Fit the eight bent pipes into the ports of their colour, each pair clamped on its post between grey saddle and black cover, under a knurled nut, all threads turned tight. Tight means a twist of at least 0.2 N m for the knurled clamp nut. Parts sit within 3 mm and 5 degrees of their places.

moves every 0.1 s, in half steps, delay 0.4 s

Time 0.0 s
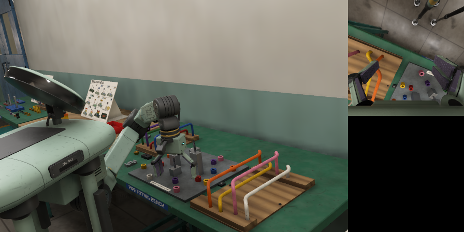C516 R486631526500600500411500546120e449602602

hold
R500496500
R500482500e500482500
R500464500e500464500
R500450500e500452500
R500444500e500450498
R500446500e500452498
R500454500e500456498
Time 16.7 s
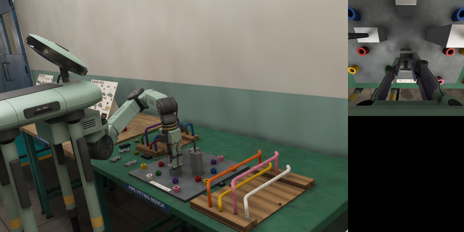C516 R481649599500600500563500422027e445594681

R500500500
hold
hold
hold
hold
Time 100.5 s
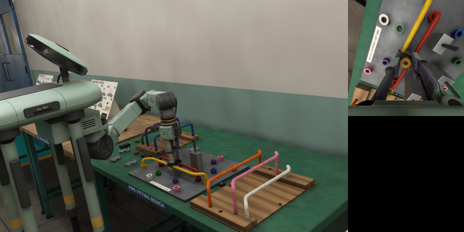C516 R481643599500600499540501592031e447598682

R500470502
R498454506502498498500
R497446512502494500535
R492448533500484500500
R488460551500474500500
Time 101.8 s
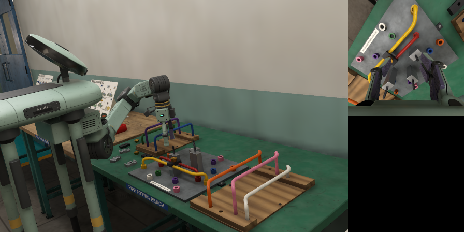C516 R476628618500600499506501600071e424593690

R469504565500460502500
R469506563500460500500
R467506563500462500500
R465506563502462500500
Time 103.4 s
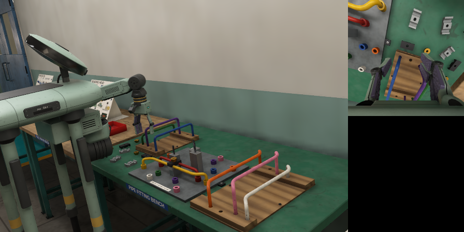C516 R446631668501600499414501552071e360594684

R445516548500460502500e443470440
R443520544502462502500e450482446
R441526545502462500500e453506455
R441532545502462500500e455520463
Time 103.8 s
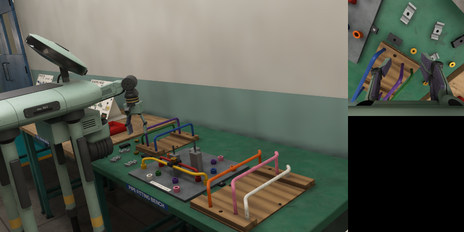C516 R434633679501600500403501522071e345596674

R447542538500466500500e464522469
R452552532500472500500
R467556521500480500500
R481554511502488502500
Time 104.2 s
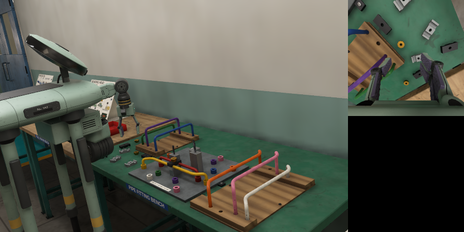C516 R422638688501600500400500495071e335596664

R492542505502494502500
R498526502
R500512500
hold
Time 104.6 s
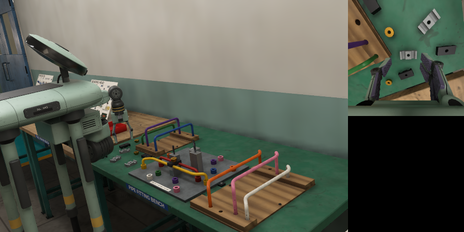C516 R414647694501600499403501478071e330600660

R500500500
hold
R500502500
R498508500
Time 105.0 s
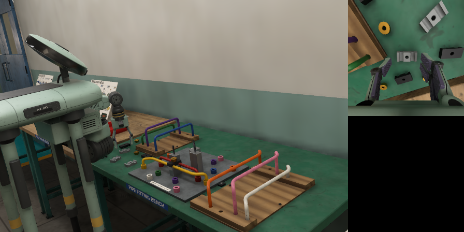C516 R413653694500600500403500475071e329603660

R498516498
R498526498
R498532498
R498528498
R500518498
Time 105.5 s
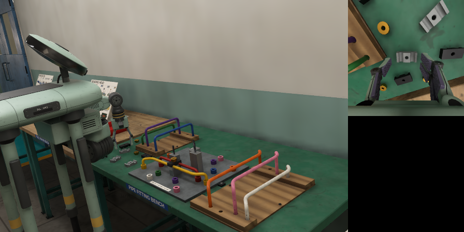C516 R412655694500600500403500475071e329604660

hold
hold
hold
R500500500500500500460
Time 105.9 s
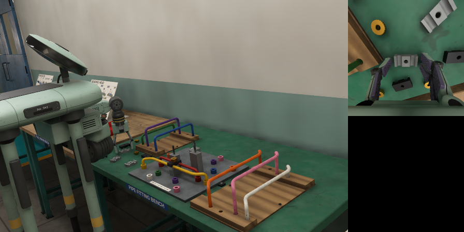C516 R412660694500600500403500475071e328606660

R500500500500500500460
R500500500500500500460
R500500500500500500460
R500500500500500500460
R500500500500500500490
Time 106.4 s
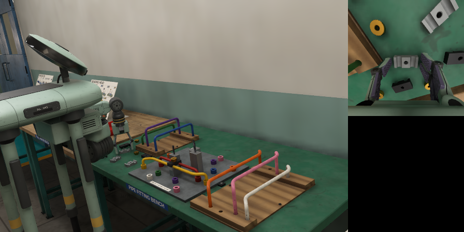C516 R412661694500600500403500475069e328607660

R500500500500500500490
R500500500500500500490
hold
hold
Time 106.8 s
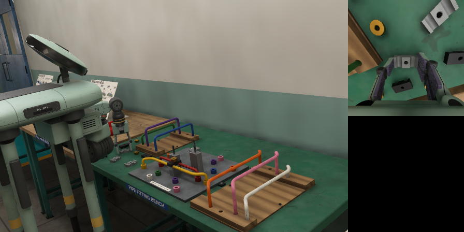C516 R412661694500600500403500475055e328607660

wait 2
R500488500
R500472500
R504448498500502500500
R511428491500506500500
R526418478498512500500
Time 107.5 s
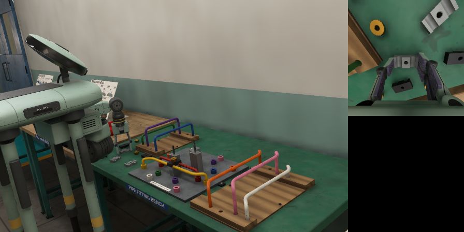C516 R412660694500600500403500475055e328606660

R541422463498518500500e529452516
R556438448500526500500
R569454437500532500500
R577466428498534500500
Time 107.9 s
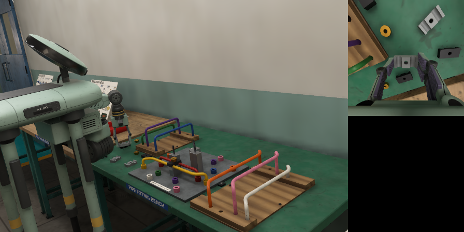C516 R415646692500600500402500479055e331600661

R579474426498536500500e566466545
R580476422498538498500e571464543
R580476420498538498500e584484556
R578476420498536500500e597496563
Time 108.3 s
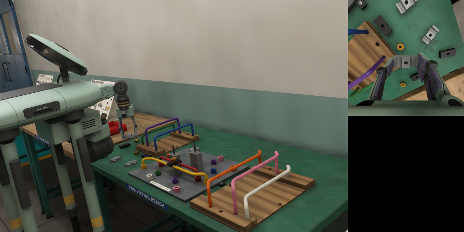C516 R426636682500600501400500497055e337593665

R574478422500536500500e602490552
R576476420500536498500e603472534
R576476416498538498500e615482535
R574478416498538498500e627494535
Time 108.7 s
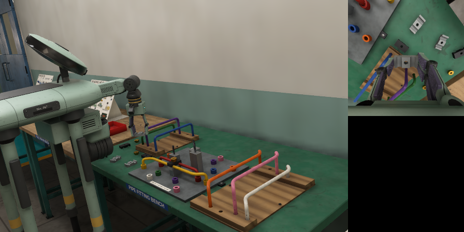C516 R442631666500600500403500523055e352587675

R572482418498536498500e628496524
R572486416500536500500e638502518
R572490414500536500500e637498504
R566502421500534498500
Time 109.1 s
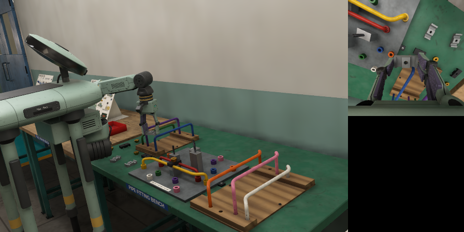C516 R458626649500600500412500548055e374583685

R555514430500530498500e604508492
R538528449498522498500e586534502
R526538470498514498500e557538506
R511536489
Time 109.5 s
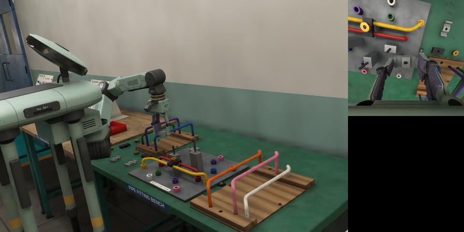C516 R475624631499600501429499570055e408581688

R502524496
R500512500500500500500
hold
hold
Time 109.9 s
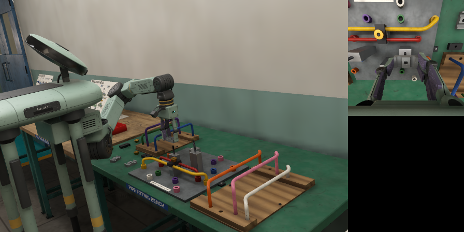C516 R481630623500600500437500578055e420586688

hold
hold
R500504500
R500510500
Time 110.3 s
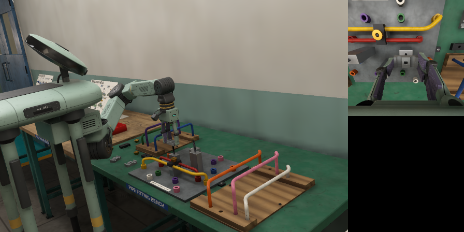C516 R481632623500600500437500578055e421588689

R500512500
R500512500
R500512500
R500512502
R500512502
R500512500
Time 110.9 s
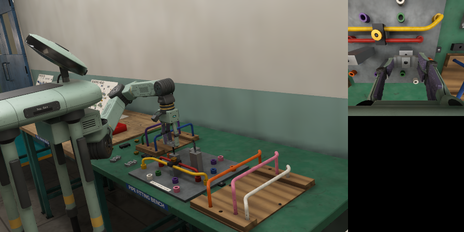C516 R481633623500600500437500578055e421588689

R500512498
R500512500
R500512500
R500512500
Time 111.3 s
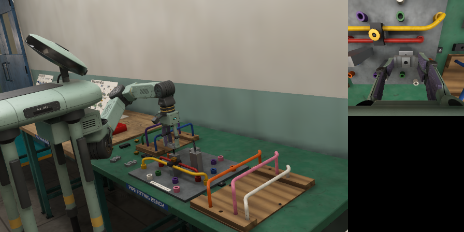C516 R481636623500600500437500578055e421589689

R500512500
R500510500
R500510500
R500512500
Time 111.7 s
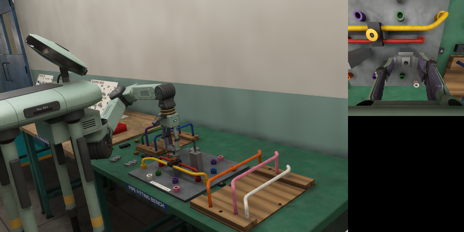C516 R481638623500600500437500578055e421590690

R500512500
R500512500
R500512500
R500512500
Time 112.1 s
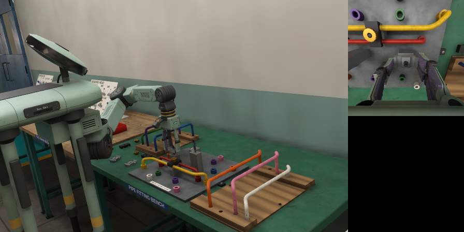C516 R481641623500600500437500578055e421591690

R500510500
R500508500
R500508500
R500500500
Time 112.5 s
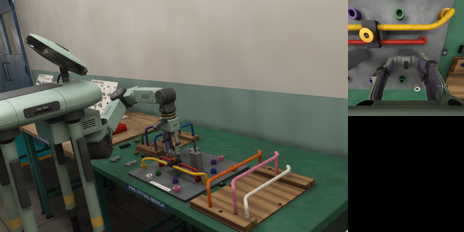C516 R481643623500600500437500578055e422593691

hold
hold
hold
hold
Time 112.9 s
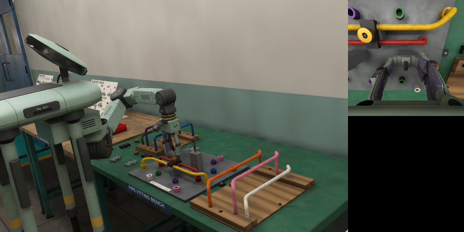C516 R481644623500600500437500578055e422593691

hold
R500500500500500500510
hold
hold
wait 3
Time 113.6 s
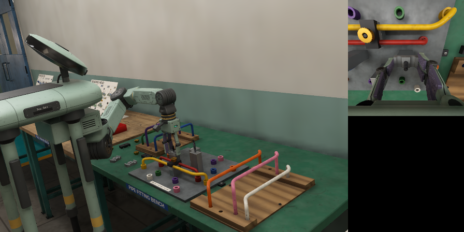C516 R481644623500600500437500578055e422593691

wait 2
R500488500
R500472500500500500461
R500446502500498500500
R500432506500494500500
R499430516500486500500
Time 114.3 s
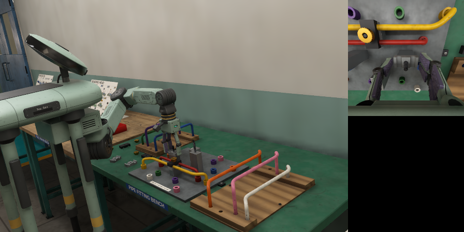C516 R481644623500600500437500578065e422593691

R496440526500478500500
R495454536500468500500
R495468540500462502500
R495480542500460502500
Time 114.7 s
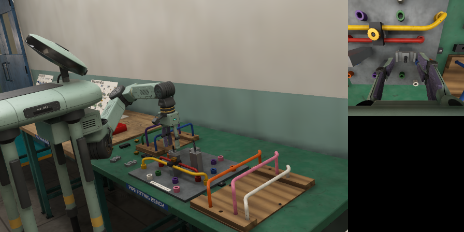C516 R481633624500600500435500576048e420588689

R495486544500460500500
R493492545500460500500e456484497
R493494547500458500500
R493496545502460500500
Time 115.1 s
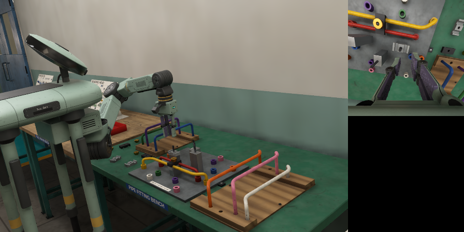C516 R480625630500600500422500562026e414585689

R495496544502460500500
R495496544500460500500e470500500
R495496544500460500500e483518509
R493496547500460500500e483518509
